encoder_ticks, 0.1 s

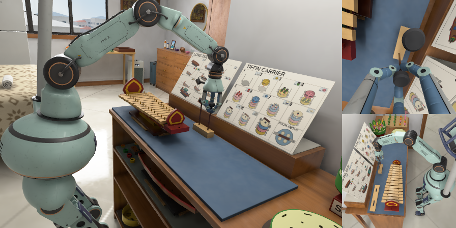R joints 14 41 73 2 60 -1, 580 -150 148, 0 0 -100, 97 -25 0, 2, tips 0 -6 146, 10 5 147, -8 4 147. Torso joints 289. Base. Camera -130 -968 501, 49 80 -34, 87 -50 7
2211,2512,2874,2072,2730,2037,2,0,-6,146,10,5,147,-8,4,147,289,0,0,2048

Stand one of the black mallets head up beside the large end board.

2211,2513,2873,2071,2730,2037,0,0,-1,144,3,1,143,0,1,143,289,0,0,2048
